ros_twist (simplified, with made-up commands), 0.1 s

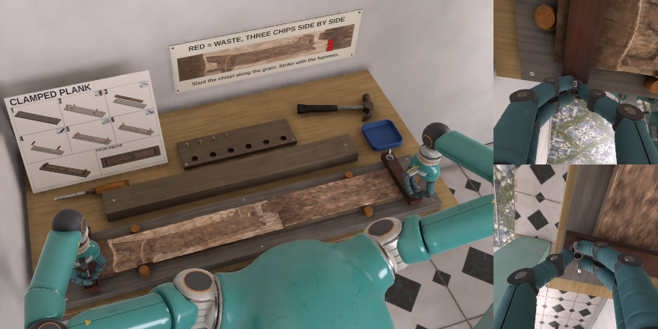R 310 -464 64, 0 0 -100, 96 28 0, 4, tips 0 -11 145, 12 10 146, -12 11 146. L 318 467 64, -1 1 -100, 10 -100 -1, 4, tips 0 11 145, 12 -9 146, -12 -10 146. Base. Camera -489 307 1376, 61 -20 -77, -30 -95 0

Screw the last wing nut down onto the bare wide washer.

right_twist: {linear: {x: 0.000, y: 0.004, z: -0.003}, angular: {x: 0.00, y: 0.00, z: -1.65}}
right_gripper: {position: 0.000}
right_thumb: {thumb_x: 0.000, thumb_y: 0.000, thumb_z: 0.000}
right_index: {index_x: 0.000, index_y: 0.000, index_z: 0.000}
right_middle: {middle_x: 0.000, middle_y: 0.000, middle_z: 0.000}
left_twist: {linear: {x: -0.001, y: -0.005, z: 0.004}, angular: {x: -0.01, y: -0.05, z: -1.64}}
left_gripper: {position: 0.000}
left_thumb: {thumb_x: 0.000, thumb_y: 0.000, thumb_z: 0.000}
left_index: {index_x: 0.000, index_y: 0.000, index_z: 0.000}
left_middle: {middle_x: 0.000, middle_y: 0.000, middle_z: 0.000}
cmd_vel: {linear: {x: 0.000, y: 0.000}, angular: {z: 0.00}}
